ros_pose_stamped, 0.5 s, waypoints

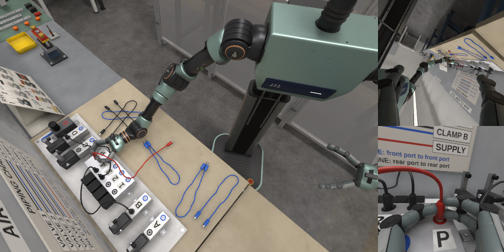R 419 -751 899, 77 -63 -2, -63 -77 14, 6, tips 0 -13 129, 12 10 131, -12 10 131. L 301 189 1063, -23 -91 -34, 93 -10 -36, 126, tips 0 75 145, 12 -74 147, -12 -74 147. Base. Camera 670 -267 1780, -50 -10 -86, -23 97 2
right_pose: {position: {x: 0.4189, y: -0.7508, z: 0.8988}, orientation: {x: 0.688, y: -0.195, z: 0.640, w: 0.280}}
right_gripper: {position: 0.0061}
right_thumb: {thumb_x: 0.0000, thumb_y: -0.0131, thumb_z: 0.1291}
right_index: {index_x: 0.0115, index_y: 0.0104, index_z: 0.1309}
right_middle: {middle_x: -0.0115, middle_y: 0.0100, middle_z: 0.1308}
left_pose: {position: {x: 0.3008, y: 0.1888, z: 1.0634}, orientation: {x: 0.536, y: 0.621, z: -0.512, w: 0.256}}
left_gripper: {position: 0.1261}
left_thumb: {thumb_x: 0.0000, thumb_y: 0.0751, thumb_z: 0.1455}
left_index: {index_x: 0.0115, index_y: -0.0741, index_z: 0.1465}
left_middle: {middle_x: -0.0115, middle_y: -0.0741, middle_z: 0.1465}
base: {forward: 0.0000, left: 0.0000, turn_left: 0.000}

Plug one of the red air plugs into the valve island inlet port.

right_pose: {position: {x: 0.4143, y: -0.7485, z: 0.8802}, orientation: {x: 0.691, y: -0.197, z: 0.638, w: 0.279}}
right_gripper: {position: 0.0000}
right_thumb: {thumb_x: 0.0000, thumb_y: 0.0046, thumb_z: 0.1169}
right_index: {index_x: 0.0115, index_y: -0.0062, index_z: 0.1212}
right_middle: {middle_x: -0.0115, middle_y: -0.0066, middle_z: 0.1208}
left_pose: {position: {x: 0.3007, y: 0.1886, z: 1.0633}, orientation: {x: 0.536, y: 0.621, z: -0.512, w: 0.255}}
base: {forward: 0.0005, left: 0.0003, turn_left: -0.001}
